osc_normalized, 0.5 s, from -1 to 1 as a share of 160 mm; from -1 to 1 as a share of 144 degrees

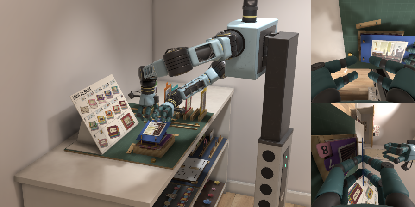R 400 188 935, -14 96 -23, -3 23 97, 0, tips 19 -6 130, 19 5 130, -19 5 130, -19 -6 130. L 379 332 988, 0 0 -100, 16 -99 0, 21, tips 19 18 109, 19 -19 109, -19 -18 109, -19 19 109. Base. Camera -546 1863 1669, 48 -82 -32, -87 -50 0

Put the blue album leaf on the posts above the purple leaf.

[0.000, -0.001, -0.107, -0.014, -0.003, 0.000, 0.99, 0.000, -0.095, 0.058, 0.000, 0.149, 0.137, 0.000, 0.161, 0.161, 0.000, -0.157, 0.140, 0.000, 0.000, 0.000, 0.000, 0.000, 0.000, 0.63, 0.000, 0.000, 0.000, 0.000, 0.000, 0.000, 0.000, 0.000, 0.000, 0.000, 0.000, 0.000, 0.000, 0.000, 0.000]
